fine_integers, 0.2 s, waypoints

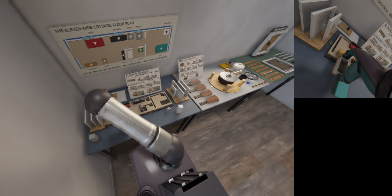R 460 216 93, -2 4 -100, 100 0 -2, 54, tips 15 12 124, 24 81 125, 6 81 125, -10 41 57, -22 41 52. Base. Camera 13 129 943, 58 -23 -78, -36 -93 0
45953,21585,9296,-21931,-21877,-157,5375,1473,1241,12433,2388,8092,12532,602,8141,12510,-954,4136,5706,-2161,4078,5199,0,0,0

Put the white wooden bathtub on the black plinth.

49004,13590,10722,-21616,-21749,-213,3926,1803,4924,11444,2183,6129,12148,547,6271,12016,-1055,4227,5614,-2131,4082,5188,-14,3,0
